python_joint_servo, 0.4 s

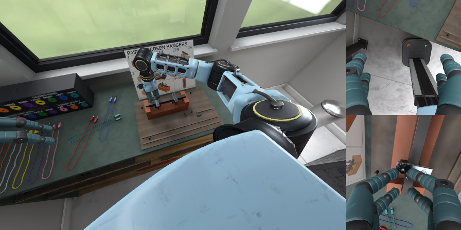R joints 63 40 -66 91 69 -96 -127, 511 -197 139, 0 0 -100, -99 13 0, 13, tips 19 -15 131, 19 15 131, -19 15 131, -19 -15 131. L joints 134 58 -105 121 -59 98 -28, 361 199 379, 0 0 -100, 0 -100 0, 112, tips 19 66 131, 19 -66 131, -19 -66 131, -19 66 131. Torso joints 745. Base. Head -36 58. Camera 109 -40 630, 42 -31 -85, -59 -81 0
right.servo_j([1.094, 0.702, -1.149, 1.589, 1.210, -1.670, -2.220])
right.gripper.move(0.013)
right.move_thumb(0.019, -0.015, 0.131)
right.move_index(0.019, 0.015, 0.131)
right.move_middle(-0.019, 0.015, 0.131)
right.move_ring(-0.019, -0.015, 0.131)
left.servo_j([2.337, 1.008, -1.834, 2.114, -1.026, 1.704, -0.481])
left.gripper.move(0.112)
left.move_thumb(0.019, 0.066, 0.131)
left.move_index(0.019, -0.066, 0.131)
left.move_middle(-0.019, -0.066, 0.131)
left.move_ring(-0.019, 0.066, 0.131)
torso.move(0.745)
base.move(0.000, 0.000, 0.000)
head.move(-0.632, 1.019)

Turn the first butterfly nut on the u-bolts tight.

right.servo_j([1.093, 0.712, -1.170, 1.600, 1.214, -1.650, -2.417])
right.move_index(0.019, 0.015, 0.132)
right.move_middle(-0.019, 0.014, 0.131)
right.move_ring(-0.019, -0.014, 0.131)
